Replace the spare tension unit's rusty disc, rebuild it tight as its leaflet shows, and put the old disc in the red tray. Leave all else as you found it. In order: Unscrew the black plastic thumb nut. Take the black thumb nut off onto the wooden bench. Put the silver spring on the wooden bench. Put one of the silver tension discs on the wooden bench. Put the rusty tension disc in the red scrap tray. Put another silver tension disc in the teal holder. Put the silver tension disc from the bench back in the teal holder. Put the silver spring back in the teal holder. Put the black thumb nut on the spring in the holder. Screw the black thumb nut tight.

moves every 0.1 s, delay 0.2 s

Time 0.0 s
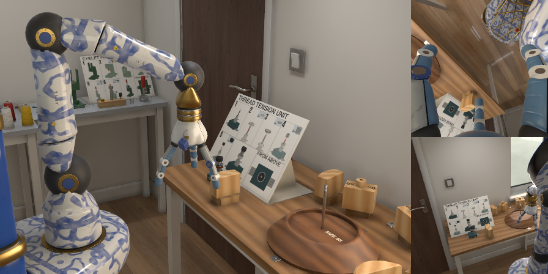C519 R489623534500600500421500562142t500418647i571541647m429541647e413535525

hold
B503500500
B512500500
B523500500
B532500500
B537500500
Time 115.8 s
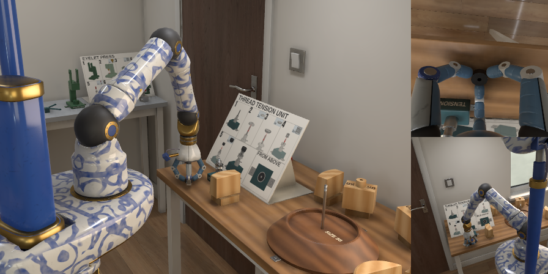C519 R487680653500600500496500600026t500479632i518511632m481511632e471552607

Rt500499499i499499499m501499499
Rt500501498i496498497m504498497
Rt500504497i494496495m506496496
Ri493496496
R500495500500498500500i494497497m506497497
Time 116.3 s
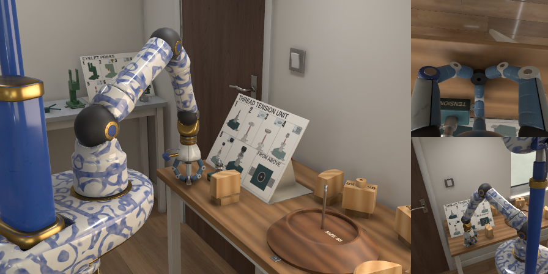C519 R487680653500600500496500600023t500480632i516509632m483509632e471552607

R500487500500496500500
R500475500500487500500
R500463500500474500500
R503457500500464500500
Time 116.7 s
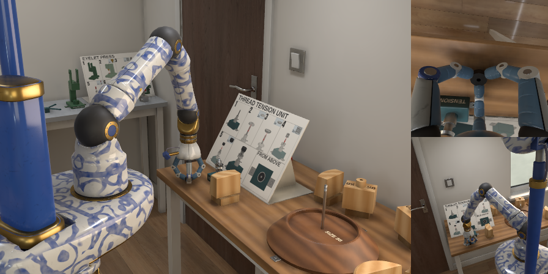C519 R488677653500600500493500600021t500481632i516509632m484509632e471550606

R509456500500457500500
R513465501500452500500
R515479501500450500500
R516490501500450501500
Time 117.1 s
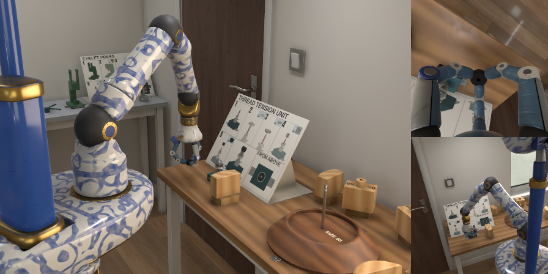C519 R489660653500600500446500584021t500481632i516509632m484509632e473541596

R519495501500449501500
R521497500500449500500
R522499500500449500500
R523500501501450500500
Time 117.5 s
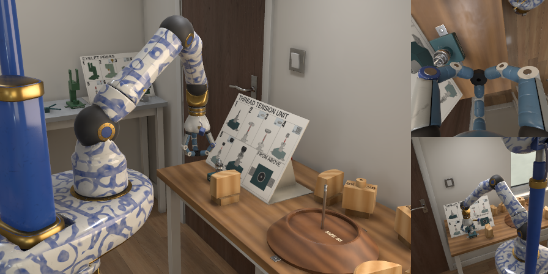C519 R497653653500600500403500525021t500481632i516509632m484509632e481542590

R524500501501449500500
R524500500501449499500
R522500500501450499500
R518503500501459500500
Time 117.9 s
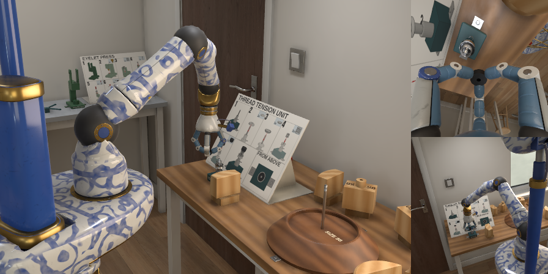C519 R507653653500600500413499451021t500481632i516509632m484509632e491549585

R513507500501474500500
R508507500500487500500
hold
hold
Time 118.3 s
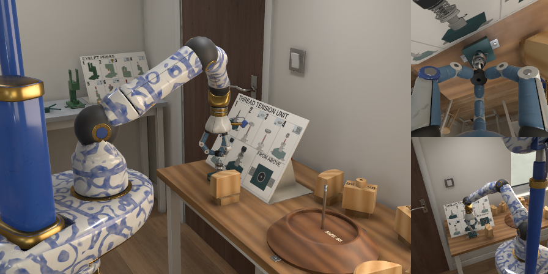C519 R515655652500600500455500411021t500481632i516509632m484509632e497556583

R499500500501500499500
hold
R500500500500500500500
hold
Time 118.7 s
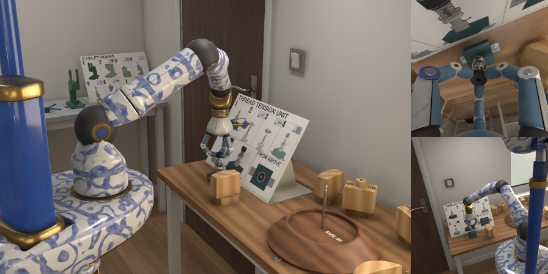C519 R515656652500600500459500409021t500481632i516509632m484509632e497556583

R500501500
R500502500
R500502500
R500502500
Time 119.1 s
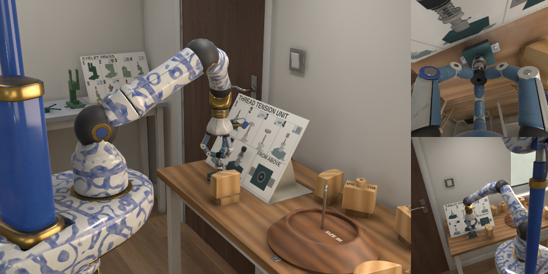C519 R515656652500600500459500409021t500481632i516509632m484509632e497557583

R500503500
R500503500
R500503500
R500502500
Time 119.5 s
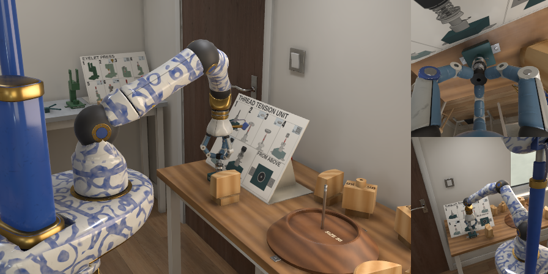C519 R515657652500600500459500409021t500481632i516509632m484509632e497557583

R500502500
R500502500i495496497m505496496
R500502500
hold
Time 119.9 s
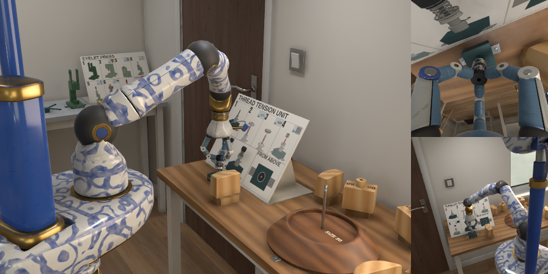C519 R515658652500600500459500409021t500481632i516509632m484509632e497558583

R500500500
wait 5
R500500500500515500500
R500500500500532500500
R500500500500543500500
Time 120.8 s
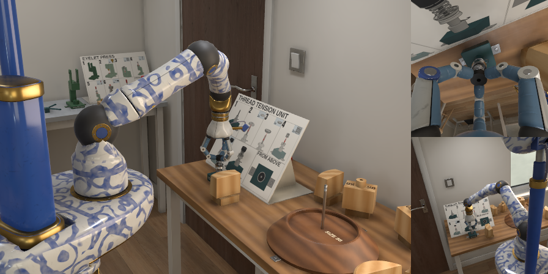C519 R515658652500600500459500409021t500481632i516508632m484509631e497558583

R500500500499549501500
R500500500499552501500
R501500500499552500500
R501500500499552500500
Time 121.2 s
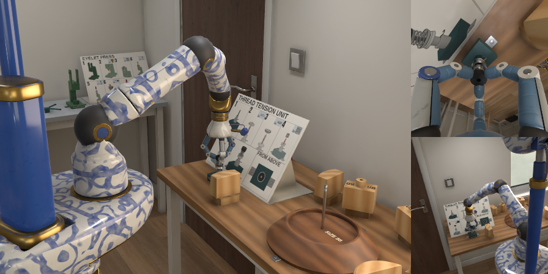C519 R515658652500600500415500447021t500481631i516508632m483509631e494555586

R501501500500552500500
R501501500500552500500
R501500500499552500500
R501500499499552500500
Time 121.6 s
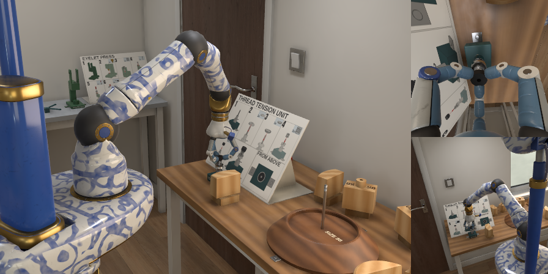C519 R515658652500600500403500523021t500481631i516508632m484509631e489551590

R501501499500553500500
R501501499500552500500
R501501499499552500500
R501501499499552500500
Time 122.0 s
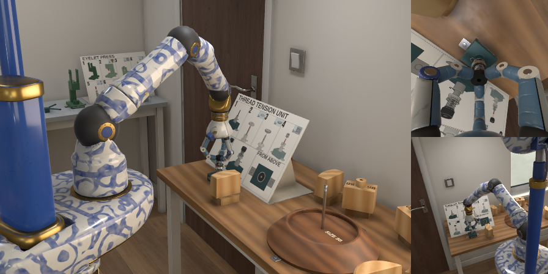C519 R515658653500600500447500585021t500481631i516509632m484509631e484549594

R501501498500553500500t500503499i494497497m505495497
R501501498500553500500e492499506
R501501498500552500500
R501501498500552500500
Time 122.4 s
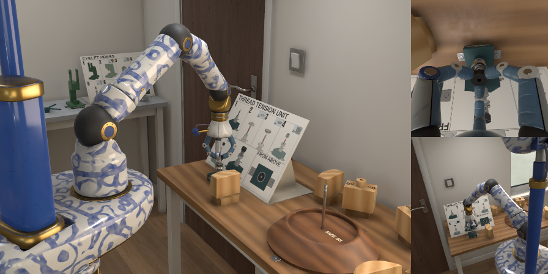C519 R515658653500600500523500597021t500481631i516509632m484509631e478548599

R501501498500552501500
R501501498500553501500
R501501498499553500500
R500501498499552500500
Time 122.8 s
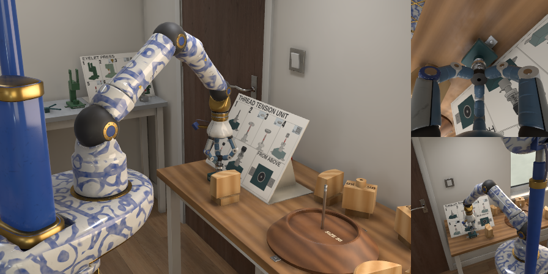C519 R515658653500600501585500553021t500481632i516509632m484509631e474547602

R500501498500552500500
R500501498500552500500
R500501498500553500500
R500501499499552500500
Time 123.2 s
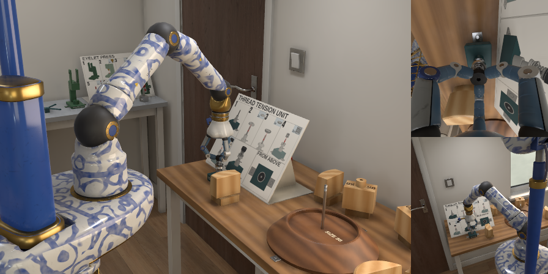C519 R515658653500600501595500468021t500480632i517508632m484508631e467548607

R500501499499552500500
R500501499500552499500
R500501499500553499500
R500501500500552500500
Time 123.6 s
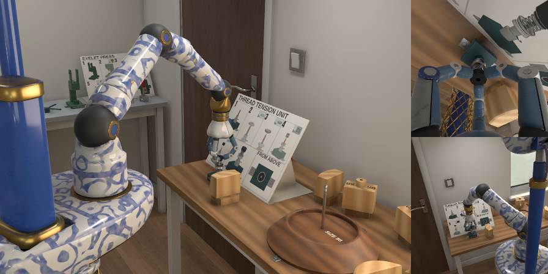C519 R515659653500600500554500416021t500480632i516508632m484508631e463549610

R500501500500552500500
R500501500500553500500
R500501500500551500500
R501500500500545500500
